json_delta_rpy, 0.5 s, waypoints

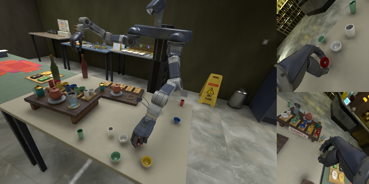R 513 -435 313, 0 0 -100, 98 20 0, 19, tips 15 30 124, 24 65 126, 7 65 125, -10 40 66, -21 39 60. L 681 376 38, 0 0 -100, -100 0 0, 37, tips 15 -19 124, 23 -72 125, 6 -72 125, -10 -40 61, -21 -40 55. Base. Camera 1042 604 560, -70 -51 -49, -62 78 9

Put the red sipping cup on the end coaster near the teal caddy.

{"right": {"position": {"x": 0.2, "y": 0.5, "z": 0.2}, "thumb": {"thumb_x": 0.1, "thumb_y": 0.5, "thumb_z": 0.0}, "index": {"index_x": 0.0, "index_y": -0.1, "index_z": 0.0}, "middle": {"middle_x": 0.0, "middle_y": 0.2, "middle_z": 0.0}, "ring": {"ring_x": -0.1, "ring_y": -0.2, "ring_z": -0.3}, "little": {"little_x": -0.1, "little_y": -0.1, "little_z": -0.5}}, "left": {"position": {"x": -27.4, "y": -52.1, "z": 49.2}, "rotation": {"roll": 0.1, "pitch": 0.1, "yaw": -7.0}, "grip": 0.24, "thumb": {"thumb_x": 1.1, "thumb_y": -13.0, "thumb_z": -1.9}, "index": {"index_x": -0.9, "index_y": 6.4, "index_z": -1.0}, "middle": {"middle_x": 0.0, "middle_y": 5.8, "middle_z": -1.3}, "ring": {"ring_x": 0.1, "ring_y": -1.2, "ring_z": -4.2}, "little": {"little_x": -0.2, "little_y": -1.3, "little_z": -3.7}}, "base": {"forward": -0.3, "left": 0.1, "turn_left": 0.0}}
